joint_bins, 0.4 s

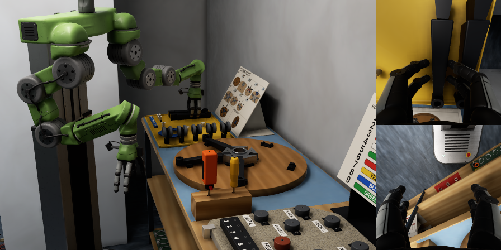R joints -5 -65 69 111 118 150 33, 266 -180 59, 0 0 -100, 0 100 0, 126, tips 18 -74 147, 18 74 147, -18 74 147, -18 -74 147. L joints 77 37 34 22 38 -119 -96, 197 752 31, -5 -5 -100, -52 85 -1, 35, tips 19 25 147, 18 -26 147, -18 -25 147, -18 26 146. Torso joints 670. Base. Camera 966 -1565 782, -31 90 -32, 95 32 -1

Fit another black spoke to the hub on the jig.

128 128 128 128 128 128 128 255 128 128 128 128 128 128 128 128 128 128 128 128 128 127 129 129 129 128 126 71 128 128 128 128 128 128 128 128 128 128 128 128 128 128 128 128
